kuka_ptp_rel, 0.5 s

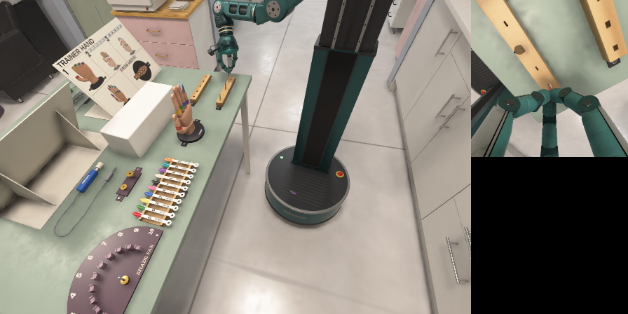R joints 101 41 45 29 -112 47, 37 -470 942, 0 -5 -100, -81 -59 3, 0, tips 0 -7 152, 7 4 153, -6 4 152. Torso joints 826. Base. Camera 922 9 1556, -54 -30 -79, -41 91 -7

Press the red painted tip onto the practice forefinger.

PTP_REL {A1 -10.26, A2 5.05, A3 -1.60, A4 7.26, A5 -0.42, A6 20.63}
SET_thumb({thumb_x 0.0, thumb_y -1.4, thumb_z 0.5})
SET_middle({middle_x -0.3, middle_y 1.0, middle_z 0.3})
